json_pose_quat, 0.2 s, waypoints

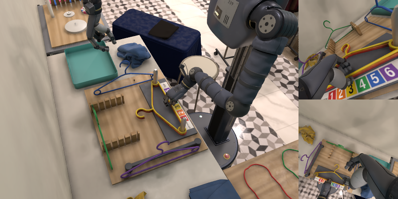R 612 -33 510, -59 24 -77, 77 -10 -62, 24, tips 14 27 124, 24 66 125, 7 67 125, -10 40 66, -21 39 60. L 329 1 59, 10 -2 -99, -99 -9 -10, 20, tips 15 -29 124, 23 -64 125, 6 -64 126, -10 -41 65, -22 -40 58. Base. Camera 752 750 1111, -23 -59 -77, -93 37 0
{"right": {"position": [0.612, -0.033, 0.510], "rotation": [0.299, -0.725, -0.600, 0.160], "gripper": 0.024, "thumb": [0.014, 0.027, 0.124], "index": [0.024, 0.066, 0.125], "middle": [0.007, 0.067, 0.125], "ring": [-0.010, 0.040, 0.066], "little": [-0.021, 0.039, 0.060]}, "left": {"position": [0.329, 0.001, 0.059], "rotation": [0.028, -0.736, 0.675, -0.043], "gripper": 0.020, "thumb": [0.015, -0.029, 0.124], "index": [0.023, -0.064, 0.125], "middle": [0.006, -0.064, 0.126], "ring": [-0.010, -0.041, 0.065], "little": [-0.022, -0.040, 0.058]}, "base": [0.000, 0.000, 0.000]}

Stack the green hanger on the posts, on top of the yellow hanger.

{"right": {"position": [0.612, -0.032, 0.510], "thumb": [0.015, 0.027, 0.124], "middle": [0.007, 0.066, 0.125]}, "left": {"position": [0.332, 0.002, 0.105], "rotation": [0.029, -0.735, 0.676, -0.045], "gripper": 0.011, "thumb": [0.016, -0.038, 0.122], "index": [0.023, -0.062, 0.124], "middle": [0.006, -0.060, 0.123], "ring": [-0.010, -0.041, 0.064], "little": [-0.021, -0.039, 0.059]}}
